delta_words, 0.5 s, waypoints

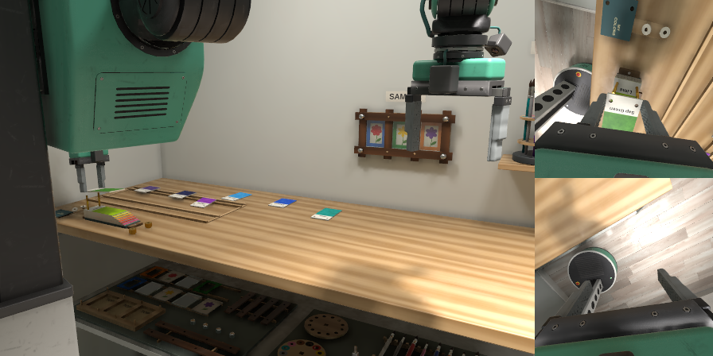R 260 103 642, 0 100 0, 66 0 -75, 110. L -539 324 1351, 5 99 -12, 48 8 87, 58. Base. Camera 424, 0 22 98, 100 1 0

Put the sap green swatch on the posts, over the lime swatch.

R right 0 tipaway 0 L left 4 down 8 away 4 tipaway 0 close 10 B500499499
